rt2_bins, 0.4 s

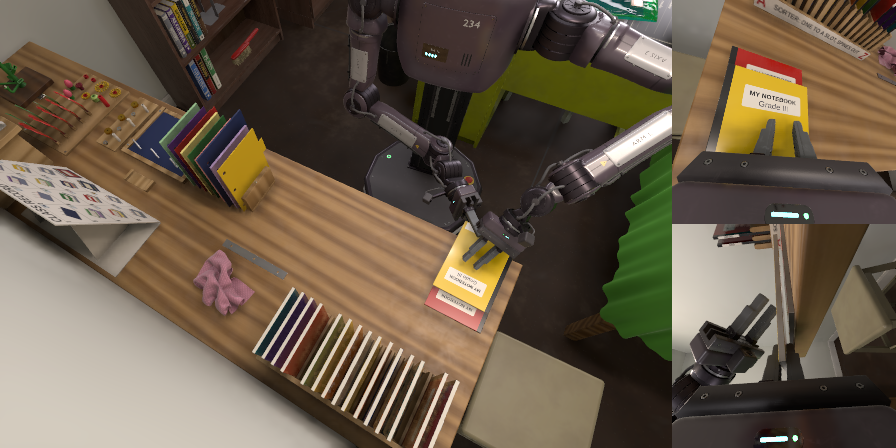R 433 222 17, 78 62 0, 0 0 -100, 7. L 525 224 44, 61 -38 -70, -16 -92 36, 24. Base. Camera 929 99 950, -37 -23 -90, -40 92 -8

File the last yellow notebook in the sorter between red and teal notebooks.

0 131 95 168 138 113 136 255 147 125 187 101 144 102 198 128 128 128
